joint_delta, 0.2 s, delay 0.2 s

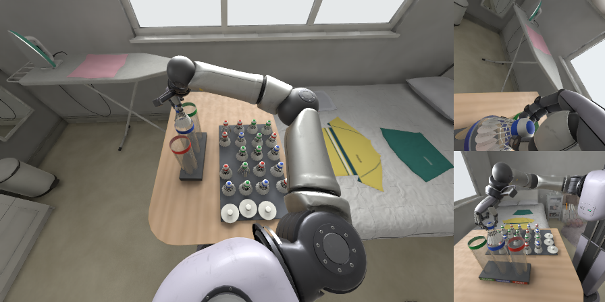R joints 97 32 94 91 71 71 -134, 584 -12 347, 0 0 -100, 96 27 0, 22, tips 13 21 105, 20 54 105, 5 55 105, -9 34 53. Torso joints 833. Base. Head -21 57. Camera 116 -26 732, 50 -19 -84, -36 -93 0

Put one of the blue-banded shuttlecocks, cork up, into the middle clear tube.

R480505506507483496503496t500502500i500499500m500499500r500500500 T499 B500500500
